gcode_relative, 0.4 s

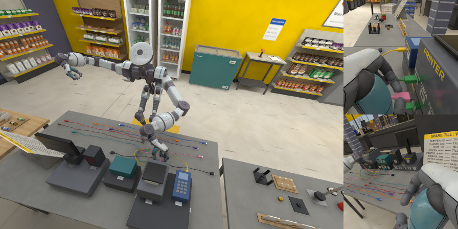R 446 -520 344, -21 73 -65, 96 26 -1, 8, tips 24 38 133, 26 78 136, 9 55 93. L 978 434 117, 56 12 -82, 14 -99 -5, 3, tips 24 -40 134, 27 -72 136, 9 -56 79. Base. Camera 1443 536 1013, -74 -10 -67, -20 98 9

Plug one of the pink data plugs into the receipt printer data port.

T1 G91 G1 X0.0 Y0.0 Z0.0 A0.0 B0.0 C0.0 S7.8
T2 G91 G1 X3.9 Y-0.1 Z-0.6 A0.0 B0.0 C0.0 S0.0
